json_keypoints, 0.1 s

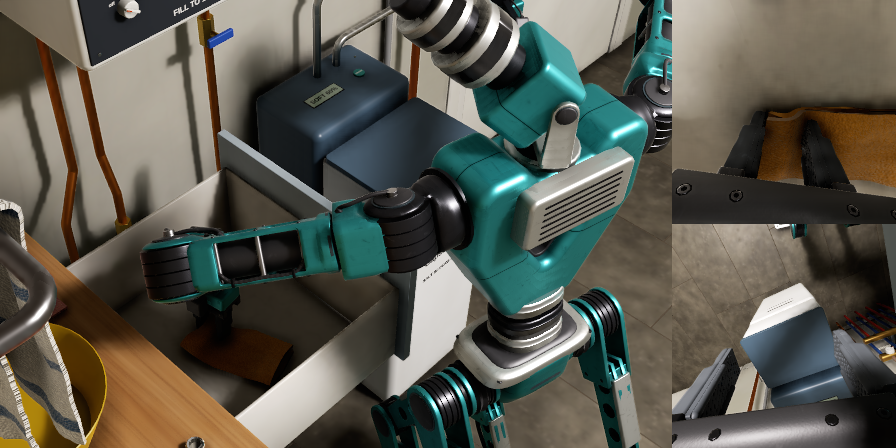R 380 -195 1018, 0 0 -100, 0 100 0, 94. L 396 359 651, 2 1 -100, -91 -41 -2, 37. Camera -669 788 2041, 59 -38 -71, -54 -84 0
{"right": {"points": [379.6, -195.2, 1138.2, 379.7, -252.1, 1018.2, 379.7, -138.1, 1018.2]}, "left": {"points": [394.5, 357.7, 771.2, 370.1, 346.9, 650.7, 422.5, 370.3, 651.7]}}

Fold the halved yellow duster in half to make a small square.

{"right": {"points": [380.1, -194.8, 1138.1, 380.1, -251.8, 1018.1, 380.1, -137.8, 1018.1]}, "left": {"points": [386.7, 354.9, 769.1, 368.3, 346.9, 647.5, 419.3, 369.6, 651.1]}}
